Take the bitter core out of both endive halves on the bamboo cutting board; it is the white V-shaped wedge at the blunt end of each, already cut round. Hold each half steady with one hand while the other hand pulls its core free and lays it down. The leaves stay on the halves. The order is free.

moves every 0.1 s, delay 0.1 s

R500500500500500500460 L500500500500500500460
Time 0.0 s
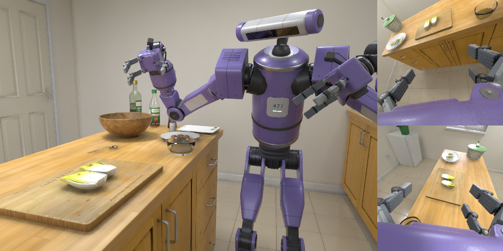C510 R456499516495546411402513512128e482543607 L583520444420559494510524597128e686548463

R498504496501499501460 L491502499499502501460
R495512489501499502460 L477504498496504501460
R490520481502498503460 L461507497494507502500
R486526475504496505460 L448509496492510503500
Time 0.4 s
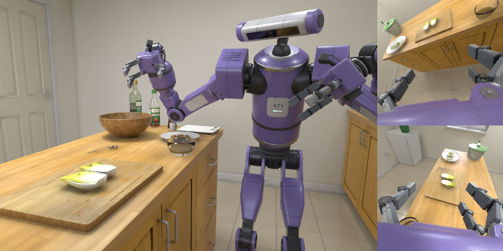C510 R455502513496547412401511511107e482544606 L577521444419558495514528595127e682548461

R484528472505495507460 L442511495491511504460e455511485
R484527470506495508460 L440511495490511504460e453511488
R485526470506495508460 L440511496490511504460
R484525469506495509460 L441512496490512504463
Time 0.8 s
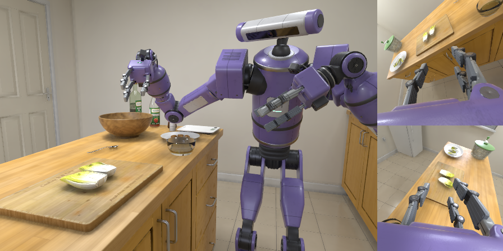C510 R448516498497554416400498502036e478545599 L548526441416554502530543585057e659552452

R484526468507494510464 L441513496491512504500
R484524467508493511500 L440513496491511505500
R483523467509493511500 L440514496490511505500e455502498
R483522467509492512500 L441514497490511504500e454500499
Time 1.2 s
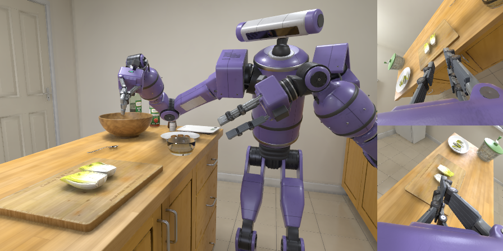C510 R442525485497562421402485492000e472541594 L525531438414550510540554574030e645552449

R483521466509491513500 L441515497490511504500e455496500
R483521466510491514500 L441516497490511504500e455493502
R483521465510491515500 L442518498490511504500
R484522465511490516500 L442519499490511504500
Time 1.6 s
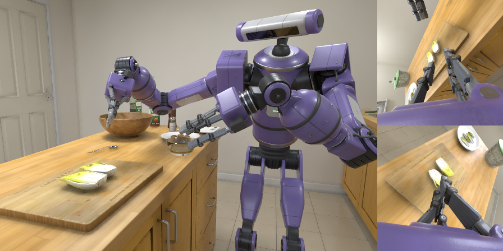C510 R435535470494572430409468475000e464533585 L499538436414548518549567556030e624550449

R485523466512490516500 L442521500491511504500
R485524467512489516500e485476470 L443524502491510504500
R487524473511489516500 L451525504491509504500
R491523480510491514500 L460523505492508504500
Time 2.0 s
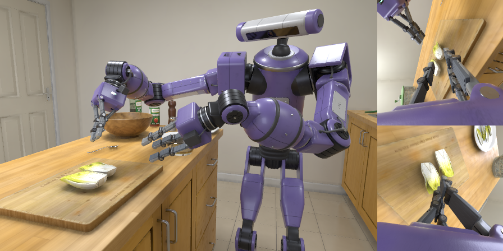C510 R429546455486580442424454454000e456521571 L474548436416547527554576537030e603544451

R495519488507493511500 L471519505494506503500
R498514494505495508500 L481516504496504501500
R500509498503497505500 L490510502497502501500
hold
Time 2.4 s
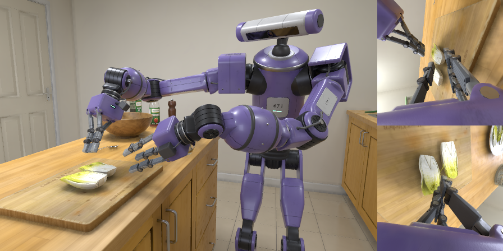C510 R427554450479583449437448442000e454516564 L462556438417546531554580526030e589539456

hold
hold
hold
hold
hold
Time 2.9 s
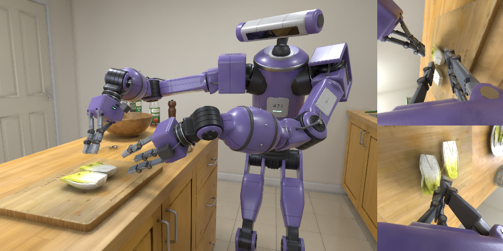C510 R427554450478583449438448442000e454516564 L462556438417546530554580525030e588539456

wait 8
R498508499 L497501501
R497516498500501500500 L494502501
R496519499500502500500 L490504501
R497518499500502500500 L489504500500501500500
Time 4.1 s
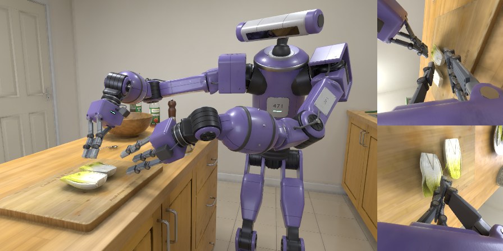C510 R426560450478583450437448442000e454518564 L460557438417546530554580525030e586538458

R498516500 L489504501
R498513501 L489504501
R498511502 L490504501
R499511501 L492503501500501500500
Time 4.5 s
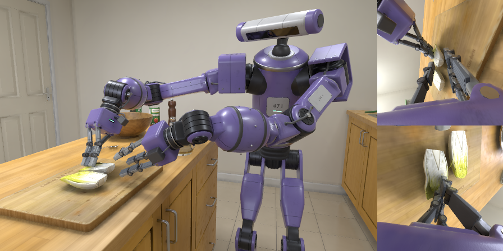C510 R425564450477583449436448443000e455520564 L455559439417546531554580525030e581535459

R499513501 L494503500
R499514501 L495503500
hold
R500514502 L498501498
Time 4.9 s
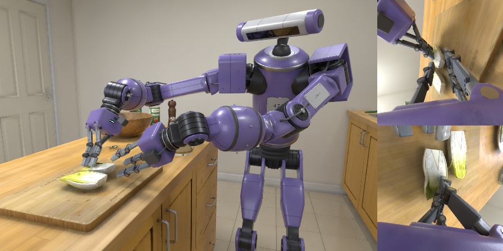C510 R425565450477582447437447444000e455521564 L453560439417546532554581524030e577532461

hold
hold
hold
hold
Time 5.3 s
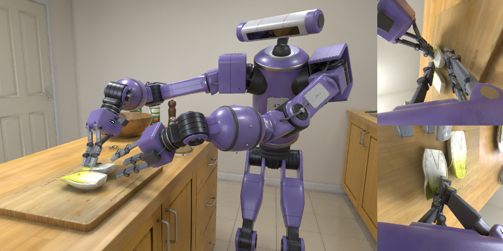C510 R425565450477582447437446444000e455521565 L453560439417546532554581525030e577532461

L498501498
L497502497
hold
hold
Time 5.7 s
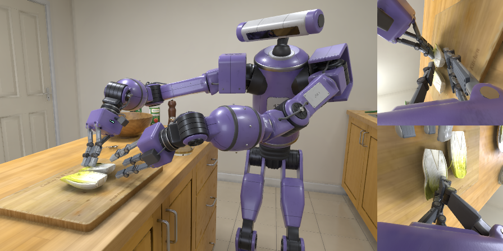C510 R425565450477582447437446444000e455521565 L453560438417546532554581524030e576531461

hold
L494504502500499500500
L490506504500497499500
L487507505500497499500
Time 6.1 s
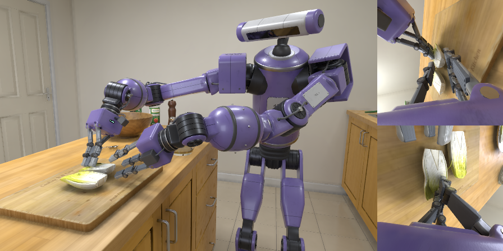C510 R425565450477582447437446444000e455521565 L452561439417546531554580525030e576531462

L488507504500497500500
L489507503500497500500
L491505501
L493505500500499500500
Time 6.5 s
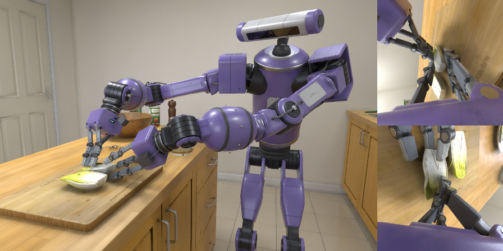C510 R425565450477582447437446444000e455521565 L447563441416546527553580527030e572529465

L495504501500499500500
L497504500
hold
L498502499500500500480
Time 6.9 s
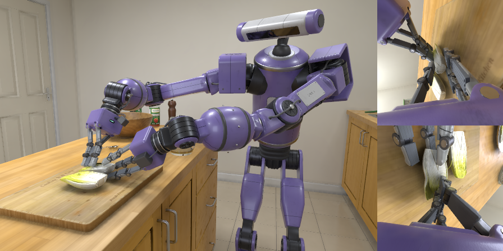C510 R425565450477582447437446444000e455521565 L446564442415546526552581528029e571529466

hold
hold
hold
hold
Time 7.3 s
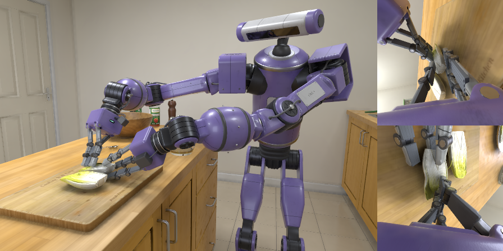C510 R425565450477582447437446444000e455521565 L446564442415546526552581528020e571529466

hold
hold
L500501498
L502501498
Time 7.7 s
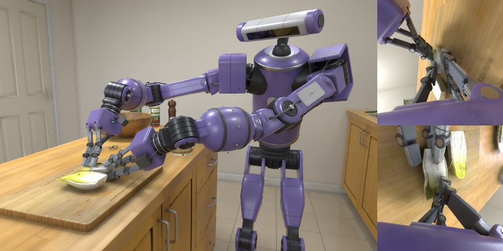C510 R425565450477582447437446444000e455521565 L446564442415546526552581528018e571529466

L504501496
L506500495
R499514502 L509500492
L511500491
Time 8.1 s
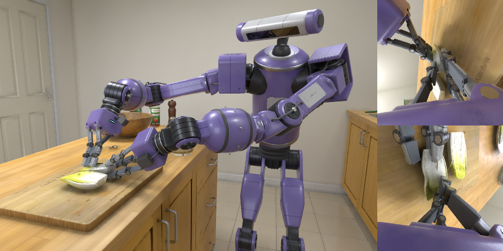C510 R425565450478582447437446444000e455521564 L448563441415546527552581527012e574532464

L513501490
R498514502503501500500 L510501493
hold
hold
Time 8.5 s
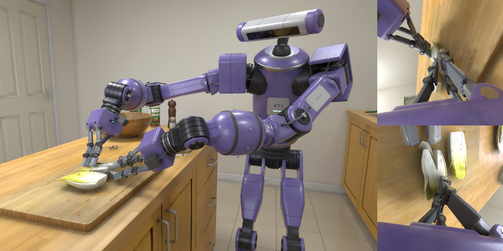C510 R425565450477582447436446445000e455521565 L453563438415546526552581528010e579535462

R498502499500500500500
hold
L499501499
hold
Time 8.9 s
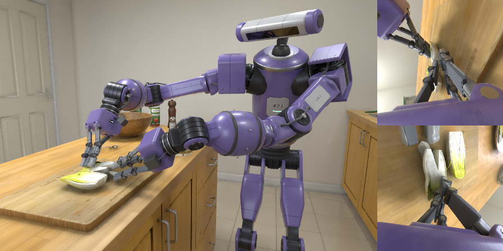C510 R425565449477581446436446445000e455521565 L452564438415546526552581528010e579535461

hold
R500502501 L500500500501499500500
R500501500 L501499499505496498500
R500500500 L502498498511491495518
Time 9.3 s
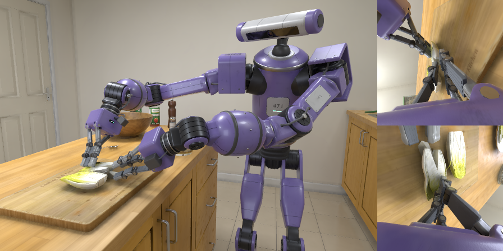C510 R425565449477582447436446445000e455521565 L453563438415546526553579532010e580536461

R500499500 L502495498518486493500
R500497500 L503494498522483491500
R500496500 L504494498525481490500
R500495500 L504493498527480489500
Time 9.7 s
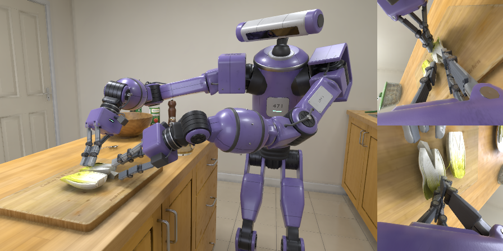C510 R425563449477582447436446445000e455520565 L454561437415549520548557567028e583537459

R500496500 L503494498529479489500
R500496500 L503494498530477488500
R500495500 L503496499531476487500e498499501
R500494500 L502497500532475487500
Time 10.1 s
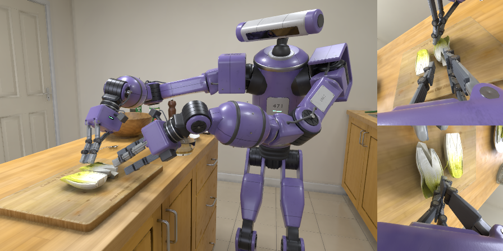C510 R425561449477582447436446445000e455519564 L455558436417554515529519594028e584536458

R500494500 L500502501534474487500
R500493500 L498504500535473487500
R500493500 L497506499532476487500
R500494500 L497505499525481490500
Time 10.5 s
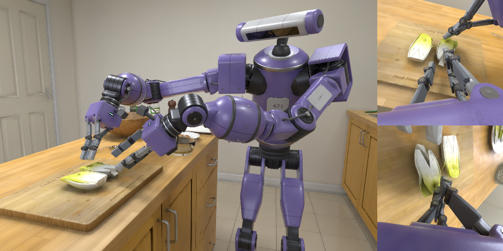C510 R425558449477582447436446445000e454518564 L455559436423562514490466593028e581534459

R500496500 L499503499514489494500
hold
L500500500
hold
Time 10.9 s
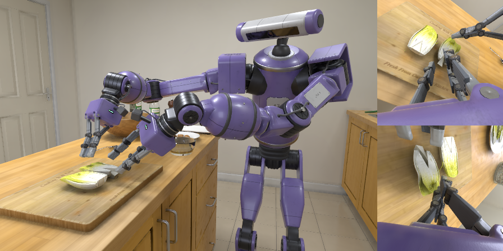C510 R425557449477582447436446445000e454517564 L455560436425564515475451583028e578531460

hold
hold
hold
L501500501
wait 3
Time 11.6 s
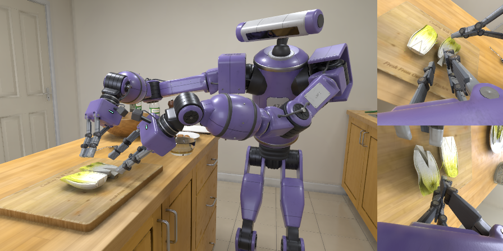C510 R425557449477582447436446445000e454517564 L455560436425564515475451584028e578532460

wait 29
L500501500
L497505501501502502500
L494509502502504505500
L492511502502505505500
L491510502501505505500
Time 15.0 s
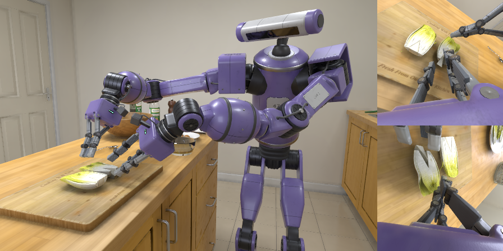C510 R425557449477582447436446445000e454517564 L453563437423561519480449584028e577532462

L491507502501505505500
L494506502501504504500
L496503502
L497503501500501501500
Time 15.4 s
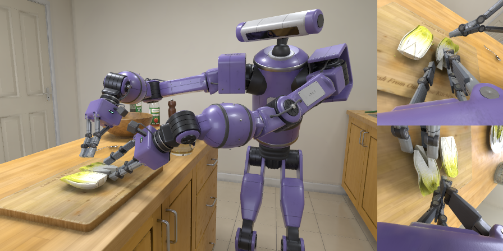C510 R425557449477582447436446445000e454517564 L450566438421555526490447584028e572528465

hold
hold
L500501500500500500500
L500501500500500500482
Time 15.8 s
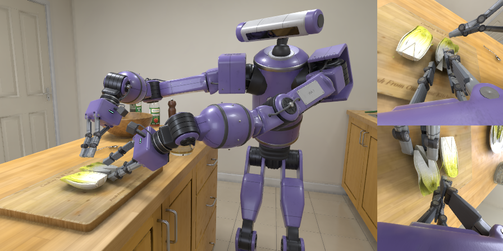C510 R425557449477582447436446445000e454517564 L449566438420555526491447584028e570527466

hold
hold
hold
hold
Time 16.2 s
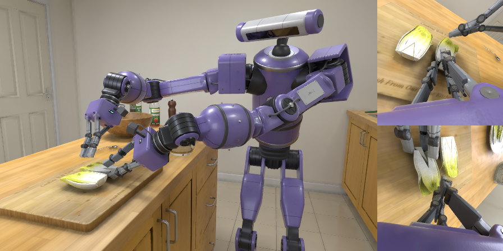C510 R425557449477582447436446445000e454517564 L449566438420555526491446584014e570527466

hold
L501501499
L502501498500500500497
L504500498500500500497
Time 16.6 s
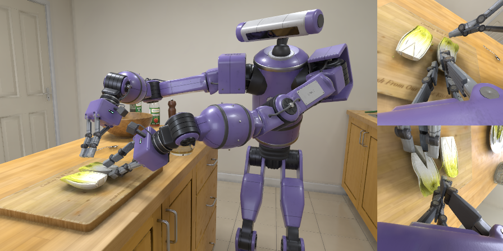C510 R425557449477582447436446445000e454517564 L450566438420554526491446584013e570527466

L506499497500500500497
L508498497500500500497
L509496497500500500497
L510495496500500500497
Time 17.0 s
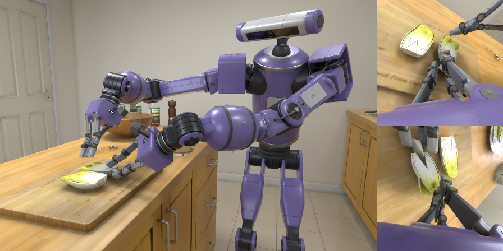C510 R425557449477582447436446445000e454517564 L453566437420555526490446584013e574530464

L511495496500501500497
L509496496500501500497
L504498499500500500497
L501499500500500500497
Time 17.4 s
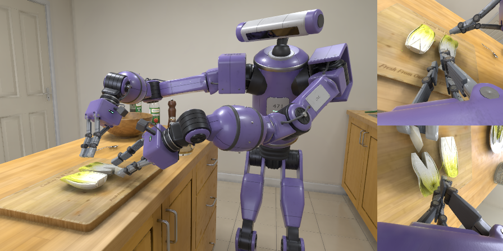C510 R425557449477582447436446445000e454517564 L457564435421555526491446584013e578534461

L500500500500500500497
L500499500500500500506
L500500500
hold
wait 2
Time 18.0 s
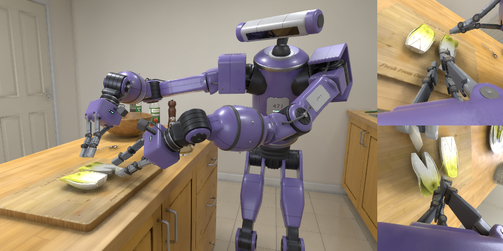C510 R425557449477582447436446445000e454517564 L457564435421555526491447584013e579534461

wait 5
R500500499 L500500501
R499499494500498500500 L503498504500499500500
R498497488501497500500 L507497509500498500500
R498494481501495500500 L509498515500497500500
R498494476501494500500 L510499520501497501500e518526504
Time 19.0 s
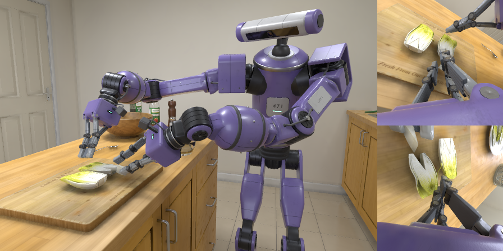C510 R425557447478582447438447443000e454516561 L458563437420555524489447584013e582538460

R497496475501494500500 L510501523501497501500e516526507
R497498475501494500500 L508503522500496500500
R498501475501494500500 L505507518500497500500
R498501476500494500500 L503508512501498500500
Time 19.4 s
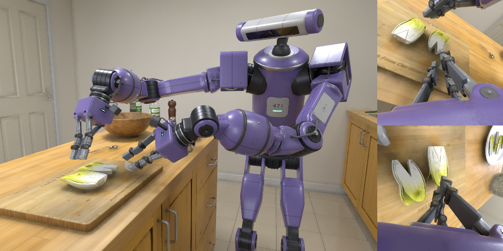C510 R424555436484583447443448436000e453516550 L462563447419555520484447583013e589549463

R498502480500495500500 L502507506
R499502486500497500500 L501505503500499500514
R499501493 L500503501
R500500499500500501500
